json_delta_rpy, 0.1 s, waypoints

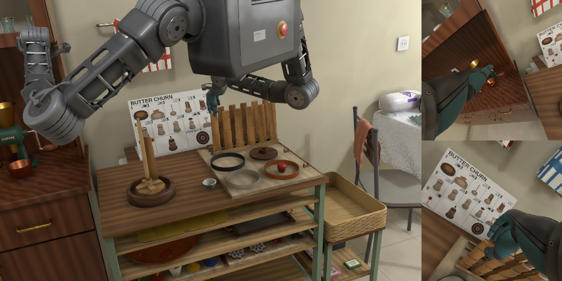R 451 -343 222, 6 -3 -100, 86 -51 7, 24, tips 15 27 124, 23 66 125, 6 66 125, -10 40 66. L 543 339 458, 0 -1 -100, -98 17 0, 28, tips 55 -104 74, 26 -143 97, 4 -150 106, -17 -142 101. Base. Camera -644 834 749, 64 -67 -38, -74 -66 -8

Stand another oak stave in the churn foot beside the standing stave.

{"right": {"position": {"x": 0.0, "y": 0.0, "z": -16.0}, "rotation": {"roll": 0.0, "pitch": -0.1, "yaw": 0.5}, "thumb": {"thumb_x": 0.1, "thumb_y": -0.1, "thumb_z": -0.2}, "index": {"index_x": 0.0, "index_y": -0.2, "index_z": 0.0}, "middle": {"middle_x": 0.0, "middle_y": -0.1, "middle_z": -0.1}, "ring": {"ring_x": 0.0, "ring_y": 0.0, "ring_z": 0.1}}, "left": {"position": {"x": -0.1, "y": 0.1, "z": -0.3}, "thumb": {"thumb_x": -0.2, "thumb_y": -0.3, "thumb_z": 0.2}, "index": {"index_x": 0.0, "index_y": -0.1, "index_z": -0.1}, "middle": {"middle_x": 0.0, "middle_y": -3.2, "middle_z": -4.2}, "ring": {"ring_x": -0.4, "ring_y": -3.0, "ring_z": -4.0}}, "base": {"forward": 0.0, "left": -0.1, "turn_left": 0.0}}
